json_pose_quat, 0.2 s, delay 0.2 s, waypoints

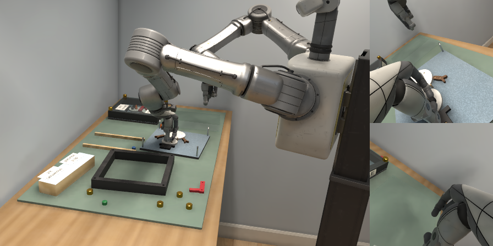R 538 -267 120, 0 0 -100, 27 -96 0, 21, tips 15 25 122, 17 77 124, 7 47 80, -11 44 71. L 548 23 39, -12 -1 -99, -8 100 0, 0, tips 18 -39 122, 19 -64 124, 7 -48 70, -11 -46 62. Base. Camera -131 1250 635, 42 -84 -35, -88 -47 6
{"right": {"position": [0.538, -0.267, 0.120], "rotation": [0.001, -0.990, -0.138, 0.000], "gripper": 0.021, "thumb": [0.015, 0.025, 0.122], "index": [0.017, 0.077, 0.124], "middle": [0.007, 0.047, 0.080], "ring": [-0.011, 0.044, 0.071]}, "left": {"position": [0.548, 0.023, 0.039], "rotation": [0.061, 0.040, -0.997, 0.000], "gripper": 0.000, "thumb": [0.018, -0.039, 0.122], "index": [0.019, -0.064, 0.124], "middle": [0.007, -0.048, 0.070], "ring": [-0.011, -0.046, 0.062]}, "base": [0.000, 0.000, 0.000]}

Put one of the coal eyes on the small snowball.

{"right": {"thumb": [0.016, 0.025, 0.122], "middle": [0.007, 0.047, 0.079]}, "left": {"position": [0.548, 0.023, 0.033], "rotation": [0.062, 0.042, -0.997, 0.002], "thumb": [0.017, -0.043, 0.121], "index": [0.019, -0.059, 0.121]}}
